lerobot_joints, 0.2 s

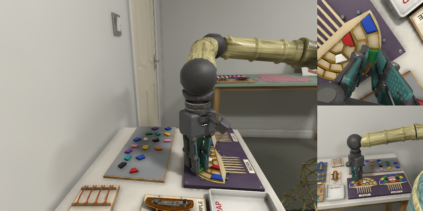R joints 98 0 81 86 98 82 -40, 668 281 38, 0 0 -100, 82 57 0, 17. Torso joints 523. Camera 689 742 338, 16 -94 -29, -99 -15 -4
{"j1.pos": 97.6, "j2.pos": 0.3, "j3.pos": 81.0, "j4.pos": 86.2, "j5.pos": 98.2, "j6.pos": 81.7, "j7.pos": -39.8, "grip.pos": 15, "t1.pos": 523.1}

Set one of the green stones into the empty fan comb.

{"j1.pos": 97.6, "j2.pos": 0.3, "j3.pos": 81.0, "j4.pos": 86.1, "j5.pos": 98.2, "j6.pos": 81.7, "j7.pos": -39.9, "grip.pos": 24, "t1.pos": 523.1}
